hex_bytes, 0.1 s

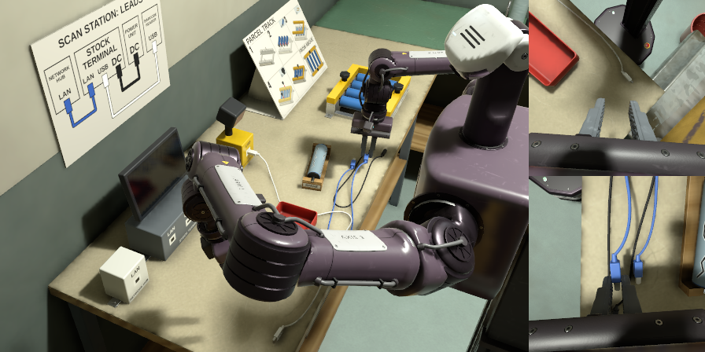R 307 955 1295, -1 100 0, -97 -1 25, 12. L -38 828 725, 35 94 2, 21 -5 -98, 33. Base. Camera 1015, 0 63 78, 100 0 0

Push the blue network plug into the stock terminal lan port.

88D84576A7CB816797FFF88977F81E7F18A36FFB0D800800800
